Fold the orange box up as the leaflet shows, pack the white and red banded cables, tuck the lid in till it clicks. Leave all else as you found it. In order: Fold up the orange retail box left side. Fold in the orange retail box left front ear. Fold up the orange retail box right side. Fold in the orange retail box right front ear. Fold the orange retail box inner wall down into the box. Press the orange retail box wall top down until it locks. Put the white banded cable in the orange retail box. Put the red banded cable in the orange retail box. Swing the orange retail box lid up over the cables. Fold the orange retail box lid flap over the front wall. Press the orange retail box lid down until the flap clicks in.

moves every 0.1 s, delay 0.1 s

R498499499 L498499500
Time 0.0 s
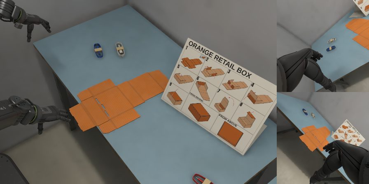C549 R419724411500600500574500568080t513490603i518589604m503590605r489590602l476588586e391628342 L387710518500600500426500433081t513510603i518411604m503411605r489410602l476412586e297666527

B501498500
B505491498
B510482496
B515473495
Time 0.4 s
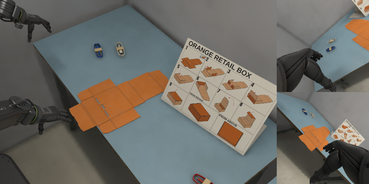C549 R422724409500600500574500567080t513490603i518589604m503590605r489590602l476588586e395628340 L391710517500600500426500433081t513510603i518411604m503411605r489410602l476412586e302666525

R504501498 B519464494
B523457492
B526451490
B528447490
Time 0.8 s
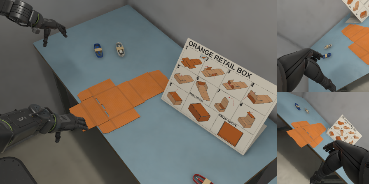C549 R445724397500600500576500565080t513490603i518589604m503590605r489590602l476588586e412628331 L417710505500600500424500435081t513510603i518411604m503411605r489410602l476412586e323666518

B530444490
B531442489
B531441488
B530442489
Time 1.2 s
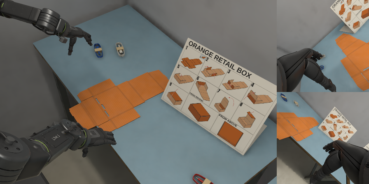C549 R467724384500600500578500563080t513490603i518589604m503590605r489590602l476588586e435628317 L442710493500600500422500437081t513510603i518411604m503411605r489410602l476412586e353666507

B529444490
B527448490
L497499501 B525454491
B521461492
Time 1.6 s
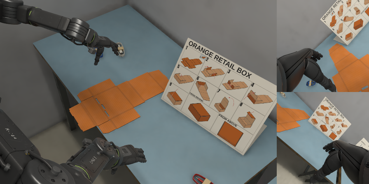C549 R490724370500600500580500561080t513490603i518589604m503590605r489590602l476588586e456628304 L469710479500600500420500440081t513510603i518411604m503411605r489410602l476412586e379666497

B517469494
B512477496
B508486497
hold
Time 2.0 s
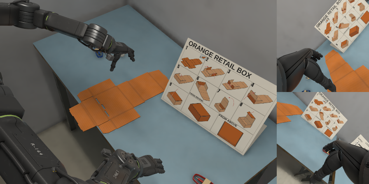C549 R501724363500600500580500559080t513490603i518589604m503590605r489590602l476588586e466628297 L481710473500600500419500441081t513510603i518411604m503411605r489410602l476412586e391666492

hold
hold
hold
hold
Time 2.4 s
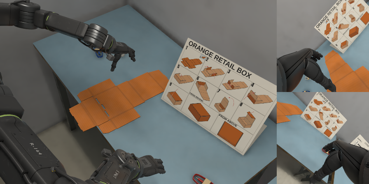C549 R500724363500600500580500559080t513490603i518589604m503590605r489590602l476588586e466628297 L480710473500600500419500441081t513510603i518411604m503411605r489410602l476412586e392666491

hold
L499500499499500500500
L498501496496500499500
L499503489490499499500
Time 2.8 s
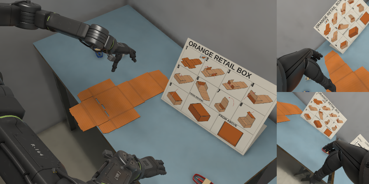C549 R501724363500600500580500559080t513490603i518589604m503590605r489590602l476588586e466628297 L481710472500600499419499441081t513510603i518411604m503411605r489410602l476412586e392666491

L501505480482498498500e500504497
L503505470473496498500e500504497
L505502461465494497500e499505497
L508496454457491496500e498508495
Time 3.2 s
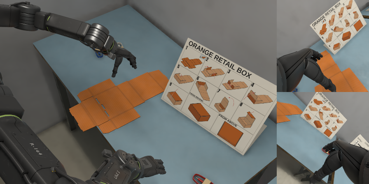C549 R501724363500600500580500559080t513490603i518589604m503590605r489590602l476588586e466628297 L482712462503596470422484440081t513510603i518411604m503410605r489410602l476412586e391668490

L510487449449488495500e497510494
L514475449441484495500e496512493
L518462454433479496500e495513492
L523449467427474497500e494514492
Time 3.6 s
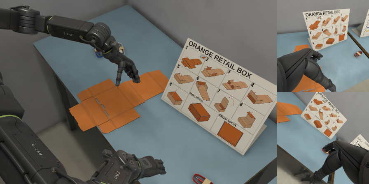C549 R500724363500600500580500559080t513490603i518589604m503590605r489590602l476588586e466628297 L487704442517556419430449450081t513510603i518411604m503410605r489410602l476412586e390671488

L527439485422470499500e493515491
L530434509418466501500e493516490
L531436536414462504500e492516489
L529447563410459508500e492517488
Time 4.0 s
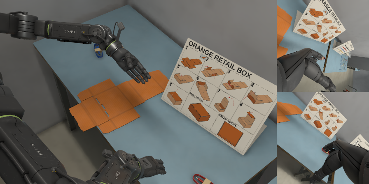C549 R501724363500600500580500559080t513490603i518589604m503590605r489590602l476588586e466628297 L499679442552471419444418493081t513510603i518411604m503410605r489410602l476412586e388676485

L524465585403459513500e491519485
L515490599394460516500e491522481
L503519604389462517500
L490549598387464516500
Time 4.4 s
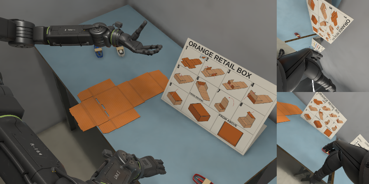C549 R501724363500600500580500559080t513490603i518589604m503590605r489590602l476588586e466628297 L508672477580442519445444561081t513510603i518411604m503410605r489410602l476412586e385683480

L479571582389466514500
L470585563395468512500e489519478
L464587545405470511500e490515482
L462583529415472510500
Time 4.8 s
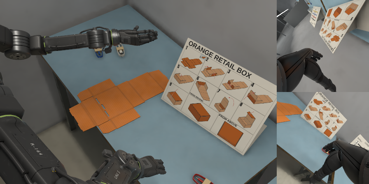C549 R500724363500600500580500559080t513490603i518589604m503590605r489590602l476588586e466628297 L499701504562527574421520558081t513510603i518411604m503410605r489410602l476412586e380689473

L462574514425475508500
L465562502434478506500
L469550495443481505500
L475538491452485504500
